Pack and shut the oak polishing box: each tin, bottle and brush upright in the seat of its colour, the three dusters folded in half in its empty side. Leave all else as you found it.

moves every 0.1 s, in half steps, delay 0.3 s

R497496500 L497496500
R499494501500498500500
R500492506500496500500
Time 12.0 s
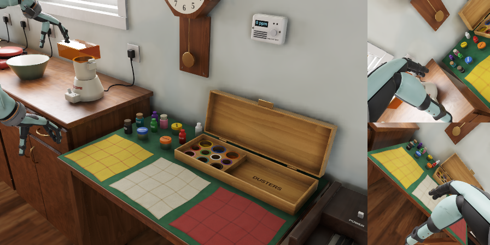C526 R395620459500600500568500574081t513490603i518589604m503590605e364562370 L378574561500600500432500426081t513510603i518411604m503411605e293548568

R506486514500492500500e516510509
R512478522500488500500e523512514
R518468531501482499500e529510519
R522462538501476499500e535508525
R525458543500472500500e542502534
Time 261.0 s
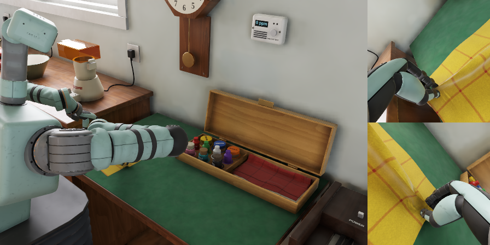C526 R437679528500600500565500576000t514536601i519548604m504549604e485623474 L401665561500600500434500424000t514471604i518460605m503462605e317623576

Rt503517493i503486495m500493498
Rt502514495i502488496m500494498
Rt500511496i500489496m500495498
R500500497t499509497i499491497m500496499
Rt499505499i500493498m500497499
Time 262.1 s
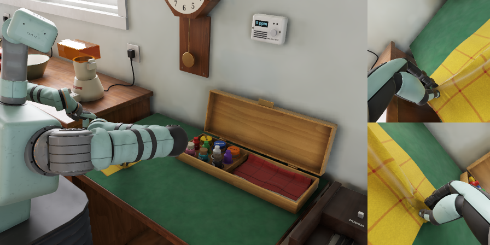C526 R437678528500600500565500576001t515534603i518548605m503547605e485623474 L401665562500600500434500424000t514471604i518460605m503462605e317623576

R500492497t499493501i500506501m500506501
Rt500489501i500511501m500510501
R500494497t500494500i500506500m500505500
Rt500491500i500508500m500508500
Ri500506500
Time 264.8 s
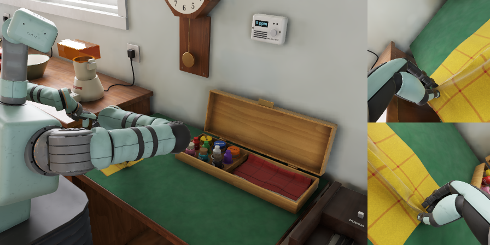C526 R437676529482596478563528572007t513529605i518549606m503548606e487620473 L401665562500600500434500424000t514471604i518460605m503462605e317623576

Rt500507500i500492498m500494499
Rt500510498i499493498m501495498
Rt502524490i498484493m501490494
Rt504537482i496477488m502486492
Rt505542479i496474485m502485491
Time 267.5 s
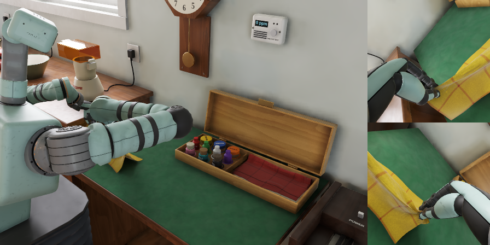C526 R439660529495600495565507575000t511532606i519541605m503542607e489607473 L403654561500600500435500424000t514471604i518460605m503462605e324633575

R514470497504500496500 L511478497
R514470497 L511478497
R515472495 L514478497
R517472497 L514478497
R518472498 L513480495
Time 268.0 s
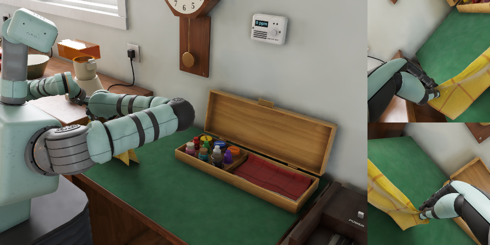C526 R442652529500600500566500576000t511532606i519541605m503542607e490601471 L406649561500600500435500424000t514471604i518460605m503462605e328628577

R517474497 L511480497
R514476497 L510482498
R510480498 L508484497
R507486498 L506488497
R506492497e500508497 L503492497
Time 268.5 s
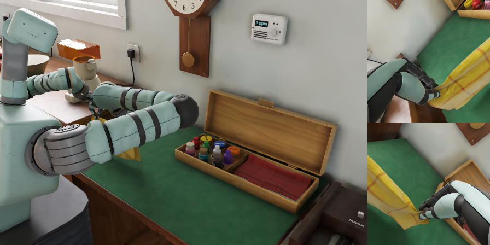C526 R447645528500600500566500576000t511532606i519541605m503542607e493597467 L410645561500600500435500424000t514471604i518460605m503462605e333623579

Re501510499
hold
hold
hold
hold
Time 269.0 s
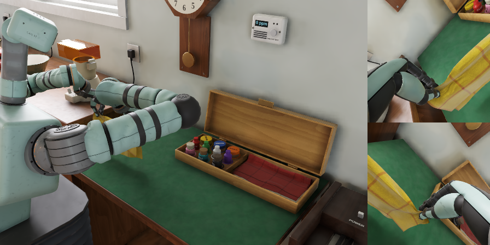C526 R449643528500600500566500576000t511532606i519541605m503542607e493596466 L411642561500600500434500424000t514471604i518460605m503462605e335622580

hold
hold
hold
hold
hold
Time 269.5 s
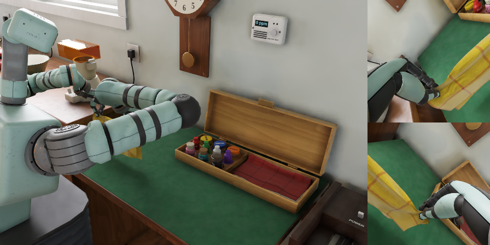C526 R449643528500600500566500576000t511532606i519541605m503542607e493596466 L411643561500600500434500424000t514471604i518460605m503462605e335622580

hold
B500499499
B504493494
R500496497 B511481483
B517468472
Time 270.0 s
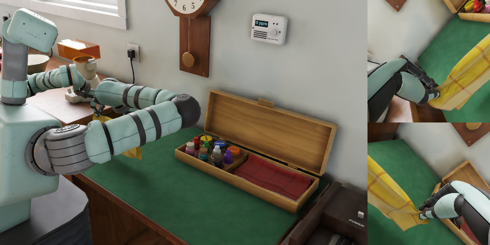C526 R449643528500600500566500576000t511532606i519541605m503542607e493596466 L411643561500600500434500424000t514471604i518460605m503462605e335622580

B522457463
B525451458
B525450457
B523453460
B520461466
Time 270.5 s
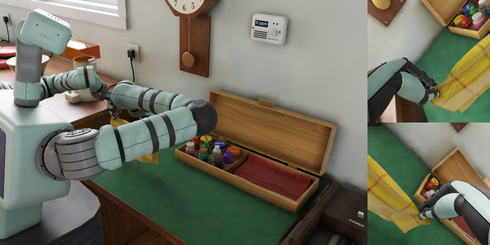C526 R468643518500600500571500570000t511532606i519541605m503542607e509597451 L434643554500600500429500430000t514471604i518460605m503462605e360622578

L492496500 B515472475
B508486487
hold
hold
hold
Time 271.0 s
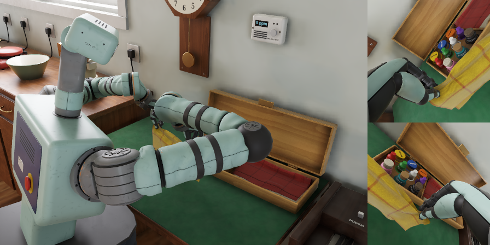C526 R503643495499600501580500560000t511532606i519541605m503542607e532596425 L473642535500600501420500440000t514471604i518460605m503462605e402621571

hold
hold
hold
hold
hold
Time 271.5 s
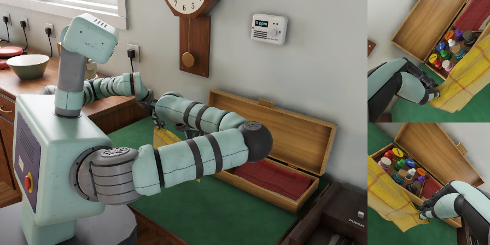C526 R503642495500600500580500559000t511532606i519541605m503542607e533596424 L473643535501600500419500441000t514471604i518460605m503462605e403622570

hold
hold
hold
hold
hold
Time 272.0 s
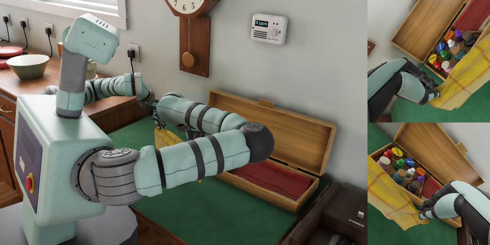C526 R503643495500600500581500559000t511532606i519541605m503542607e533596424 L474643535500600500419500441000t514471604i518460605m503462605e403622570

hold
hold
hold
hold
hold
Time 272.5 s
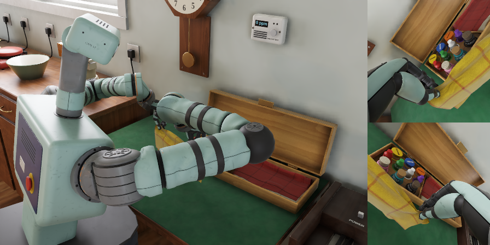C526 R503643495500600500581500559000t511532606i519541605m503542607e533596424 L474643535500600500419500441000t514471604i518460605m503462605e403622570

hold
hold
hold
Rt507540479
hold
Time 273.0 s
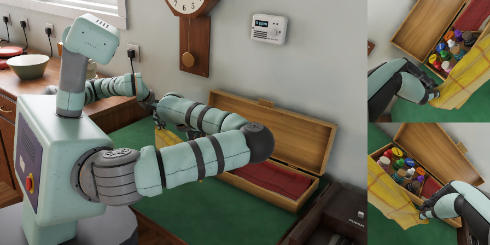C526 R503643495500600500581500559000t511532606i519541605m503542607e533596424 L474643535500600500419500441000t514471604i518460605m503462605e403622570

R500498497 L500496497
R503498494 L503496494
R507496490 L505498489
R515496484500498500500 L511498480500498500500
R522496477500496500500 L518496473500496500500
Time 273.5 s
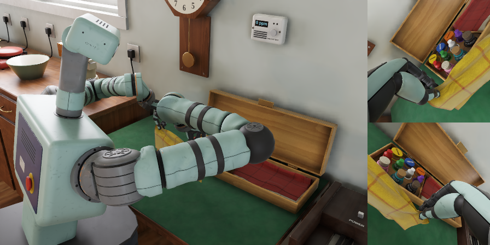C526 R503643495500600500581500559000t511532606i519541605m503542607e533596424 L474643535500600500419500441000t514471604i518460605m503462605e404622570

R530498468500496500500 L526494464500496500500
R539498462500494500500 L531496458500494500500
R543498458500494500500 L534496452500494500500e570486478
R547496456500494500500 L535496448500494500500e571486474
R548496455499494499500 L538496448500494500500e571474471
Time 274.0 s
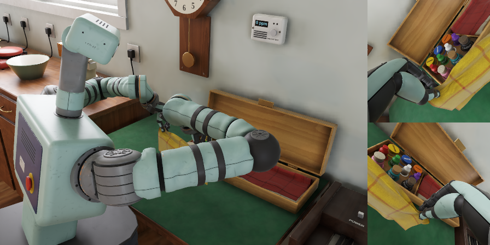C526 R508643490500600500579500561000t511532606i519541605m503542607e535598416 L478643529500600500421500439000t514471604i518460605m503462605e412619569

R545496455500494497500 L538496448500494500500e567462470
R545498455500494500500 L537496447499494499500e563466466
R547496456500494500500 L537494449499494499500e558466462
R546496458500494500500 L537496449500494500500e555466459
R544498456500494500500 L537496449500494500500
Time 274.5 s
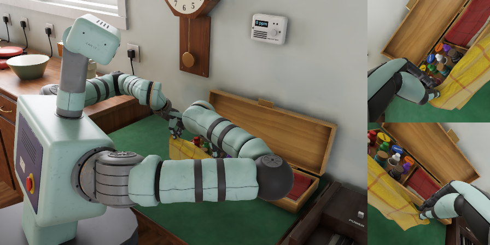C526 R522643479500600500575500566000t511532606i519541605m503542607e537601396 L489643516499600500425500434000t514471604i518460605m503462605e431611562

R547498456499494499500 L537496449499494499500
R546496458499492499500 L535498448499494499500e548482452
R546496458500492500500 L537498449499494499500e544474451
R546496458500494500500 L535496451500494497500e541482448
R547496462501494499500 L537494452500492497500e538494445
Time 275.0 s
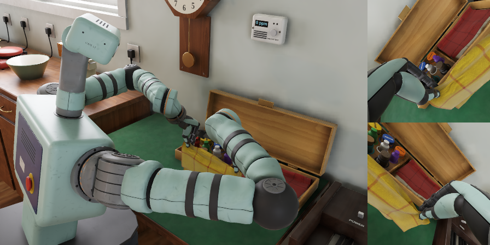C526 R535643467500600500571500570000t511532606i519541605m503542607e533601377 L500642502499600500429500429000t514471604i518460605m503462605e447601551

R550496467501492499500 L538496456499492499500e535504445
R550496476499494499500 L543496469500494500500e527512457
R548498487499496499500 L543498483
R541496497 L538498495
R531496502 L528496502499500499500
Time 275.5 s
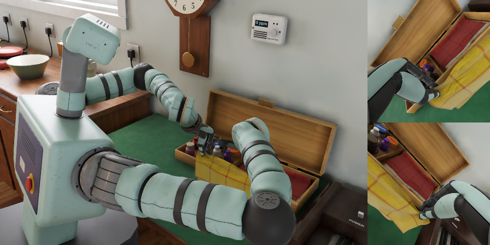C526 R549642457500600501566500575000t511532606i519541605m503542607e528599364 L512642489500600500434500424000t514471604i518460605m503462605e459596536

R518496504 L518496504
R509496503500498500500 L509496503
L501496501
hold
R497496500
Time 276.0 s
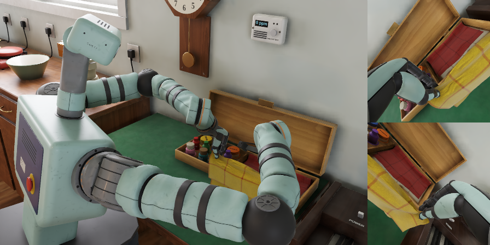C526 R560643455500600500564500576000t511532606i519541605m503542607e528600365 L522643487499600500436499424000t514471604i518460605m503462605e463599530

hold
hold
hold
R496496502 L496498502
R494496503 L494498503
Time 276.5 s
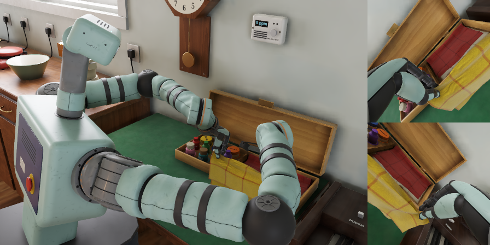C526 R561643455500600500564500577000t511532606i519541605m503542607e528600365 L522642487500600500436500424000t514471604i518460605m503462605e463600530

L494496503
L496496502500498500500
hold
hold
hold
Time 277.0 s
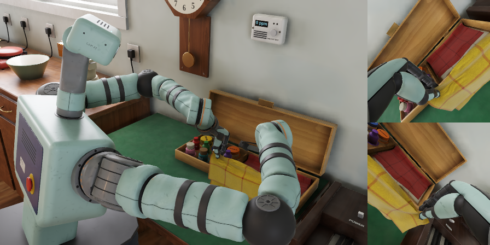C526 R560643456500600500564500577000t511532606i519541605m503542607e528600365 L522643488500600500435500424000t514471604i518460605m503462605e462600530

R500496503 L499496501
R502496504 L502498504
R504498507 L504500507
R507500510 L506500511
R512500514 L512500514
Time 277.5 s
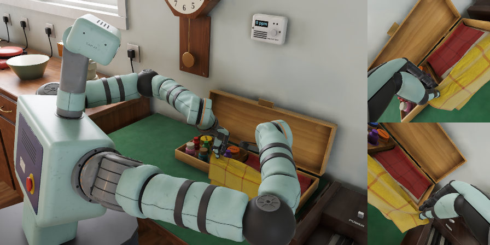C526 R560643456500600500564500577000t511532606i519541605m503542607e528600365 L522643488500600500436500423000t514471604i518460605m503462605e462599530

R515502517 L515502517
R519502518 L518502519
R519502521 L519502521500500497500
R519506521501502499500 L519506521
R519508521 L518508522
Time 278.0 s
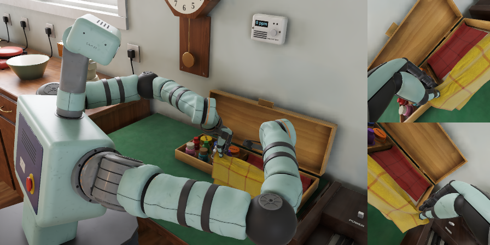C526 R564643459500600500564500577000t511532606i519541605m503542607e530602369 L526644491499600500436500423000t514471604i518460605m503462605e462602530

R518510519500500497500 L516512521501500499500
R515514519501500496500 L513516518503500497500
R513518518503500497500 L512518517e500528497
R512520517503500497500 L510518515503500497500
R512518517503500497500 L510520515
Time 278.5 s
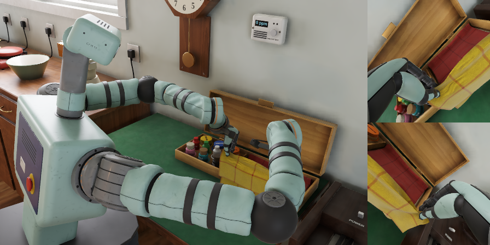C526 R570646465500600500564500577000t511532606i519541605m503542607e533606376 L532646497500600500436500423000t514471604i518460605m503462605e462606531

R510518515 L512520517503502497500
R510520515503500497500 L510520518
R512518517 L510518518503500497500
R513518518503500497500 L510516518
R513516518504500496500 L513516518503500497500
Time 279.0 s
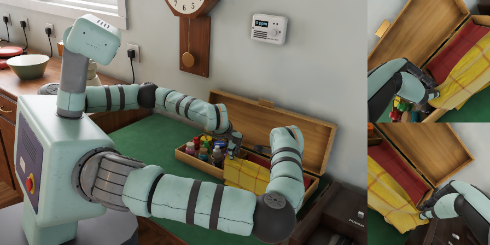C526 R574652470502600502564497577000t511532606i519541605m503542607e534611380 L536653501502600502436503423000t514471604i518460605m503462605e462612531

R513516518 L515516519504500496500
R515514519503500497500 L512516519
R513514521504500496500 L512516519503500497500
R513514521 L512514519503500497500
R515512519503500497500 L513512521503500497500
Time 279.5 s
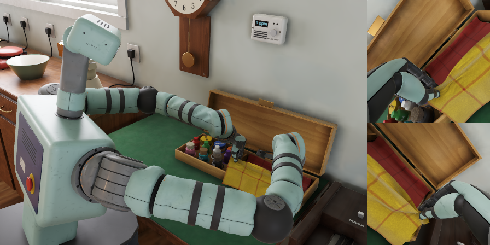C526 R578658474504600505564494576000t511532606i519541605m503542607e535616385 L540658507504600505436507423000t514471604i518460605m503462605e461615530

R515512519504500496500 L515512522504500496500
R516510521 L516512521
R515510522503500497500 L516510521503500497500
R515510522 L515508522
R516508521503500497500 L515508522503500497500
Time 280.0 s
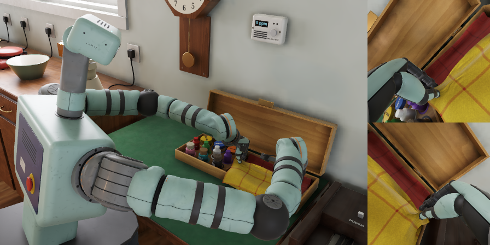C526 R583663480506599508564490576000t511532606i519541605m503542607e535620391 L545663512506599508436510424000t514471604i519460605m503462605e462617529

R516506521 L515508522
R516506524503500497500 L515508522503500497500
R516508524 L515508522
R516508521503500497500 L515508522503500497500
R515506519 L513506521
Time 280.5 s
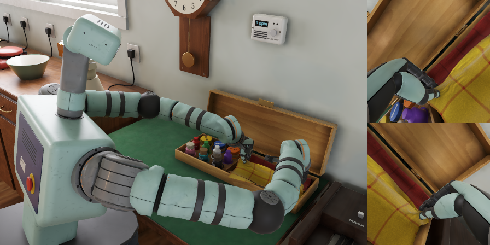C526 R588667486508599510564488576000t511532606i519541605m503542607e535623399 L550667518508599510437513424000t514471604i519460605m503462605e462618527

R513504518501500496500 L510504518
R510502515 L509502517500500497500
R506502511 L506502514
R503500508 L502500507501500499500
R502498504501500499500 L499498504
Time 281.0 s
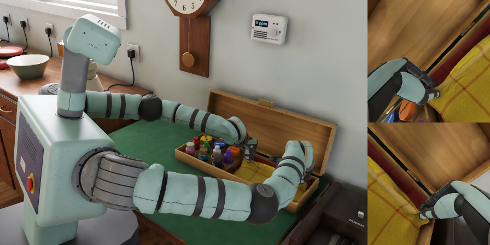C526 R593670492510599512563485576000t511532606i519541605m503542607e534625407 L555670524509599512437515424000t514471604i519460605m503462605e464619523

hold
hold
hold
hold
hold
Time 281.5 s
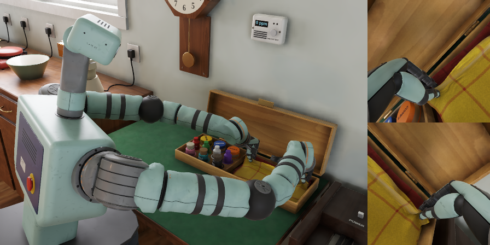C526 R595671495510599512563484576000t511532606i519541605m503542607e534625411 L557671526510599512437516424000t514471604i519460605m503462605e464619521

hold
L494496500
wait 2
R497496503 L494496503
R497496506 L496496504
R496494507 L496496507
R497494506 L496494507
R497494506 L496494507
Rt507539479 Li496523487m502511493
R496494502t505529487i497485492m501491494 L496496502t502475489i497515492m501504496
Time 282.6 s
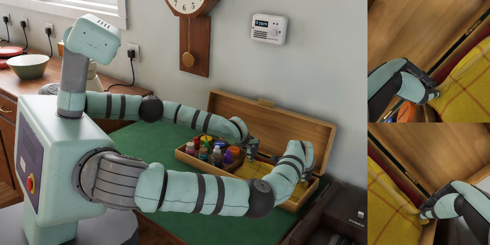C526 R595671496510599512563484576000t511532606i519541605m503542607e533625412 L557671527510599512437516424000t514471604i519460605m503462605e464619522

Rt503509495i499501498m501504497 Lt500491497i499497500m500492499
Rt502493499i500513501m501512499 Lt499503500i500486501m500485500
Rt503491499i499516501m502513500 Lt499506500i499483501m500485500
Rt502488499i499513500m502511500 Lt499509501i499486499m500488500
Rt501493500i499505500m501504500 Lt499505501i500495499m500495500
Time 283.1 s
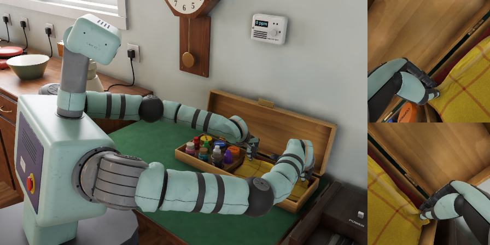C526 R595670497510599512563484576000t510533606i518542605m501543606e533625413 L557671528510599512437516424000t514470604i518458605m503460605e464619522

Rt500498500 Li500501499
Ri500498500
R497494500 L494492500
R497490500 L494490500
R494486500 L494486500
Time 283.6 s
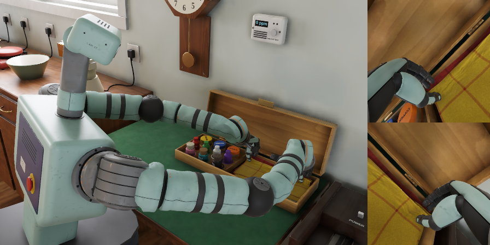C526 R595670497511599512563484576020t513523604i517556606m504556606e533625413 L557671528510599512437516424019t512476605i518444605m503445605e464619522

R494482497i500501500 L494482500
R494470497 L494472497
R493460496t500499500 L493460496i500499500m500499500
R488452492 L487452493e499476513
R484448485m500501500 L481450488t500501499e498474517
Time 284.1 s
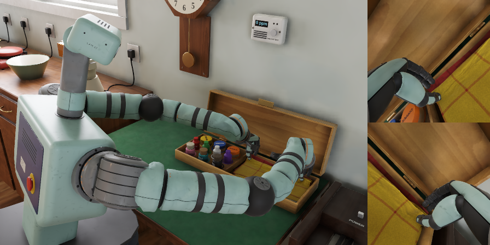C526 R595668497511599512563484576019t513524605i518555605m504555606e534624413 L557668528510599512437516424018t512476605i518445605m503445605e464618523

R477454478499500501500 L475454479499502501500
R469462471497500503500 L469462471t500501500
R467468466496500504500 L467468466497500503500
R467470466i500501500 L467470466496498504500i500499500
R467472466497500503500 L467472466496500504500
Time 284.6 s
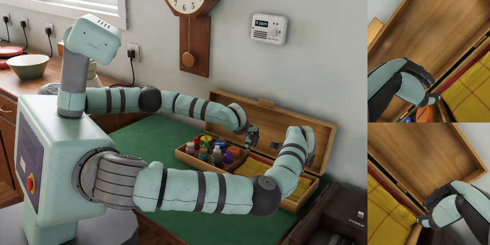C526 R593657493510599512563484576020t513523605i518556605m504556606e535619406 L554657525510599512436516424020t512477604i518445605m503444605e463613528

R467472466496500504500 L465472467
R468474470 L468474470497500503500
R472478474497500503500t500499500 L474478472t501501500m500499500
R480484481e500484483 L480484481
R486488489 L486490489499500501500
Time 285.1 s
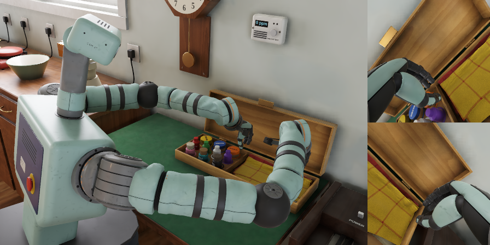C526 R584650483508599509564488576021t513523605i518556605m504556606e536615394 L546650516508599509436512424021t512477605i518444605m503444605e461610532

L493494496
R497494500
hold
hold
hold
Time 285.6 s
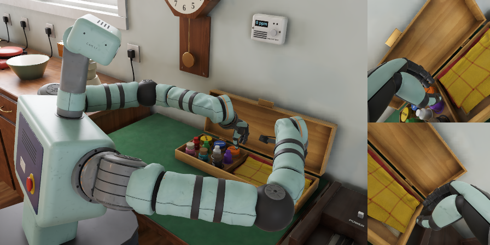C526 R580647479507599508564490576022t513522605i518556605m504556606e536612388 L542647511507599508436511424022t513478605i518444605m503443605e461609532

hold
R496492504 L490496502
R493486510 L482496502t500501500i500498500m500499500
R489478517501500499500 L468494505499502501500
R487470526503500497500t500501500i500499500 L455494507497502503500t500503500i500497500m500497500
R485458536504500496500 L439494509496502502500
R483452542504500496500m500499500 L428494512496502502500t500503500i500498500m500497500e466492550
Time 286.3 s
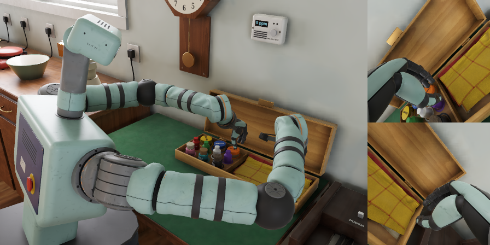C526 R580645480507599508564490576022t513522605i518556605m504556606e536611389 L539647511506599508436510424023t513479605i518443605m503443605e461609534

R481448546504500496500t500501500 L424494516497502503500t500503500i500497500m500497500
R481448546504500496500t500501500i500499500 L424494519499502504500
R481448546506500497500 L427498522497504506500t500503500i500497500m500497500
R483450547506500497500t500501500m500499500 L429498526496506504500
R483454550505500494500i500499500 L429498532496508504500t500504500i500496500m500496500
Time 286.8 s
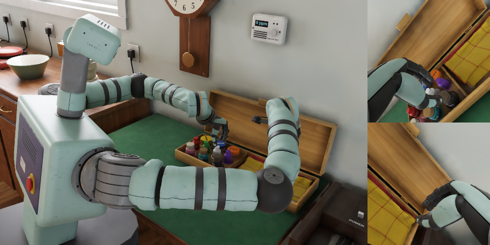C526 R576634491510599512564485576020t513523605i518556605m504555606e537608396 L522646514506600505434507426031t513482605i518439605m503439605e452608546

R482458554505500494500 L430500536497510506500t500502500i500498500m500498500
R482462557504500496500 L433502539497510506500t500505500i500496500m500496500
R485468560503500497500 L435502540497510506500t500502500i500498500m500498500
R485476563503500497500 L435502540497508503500t500504500i500496500m500496500e426514537
R486480564503500497500 L433502539497508503500t500502500i500498500m500498500e422514533
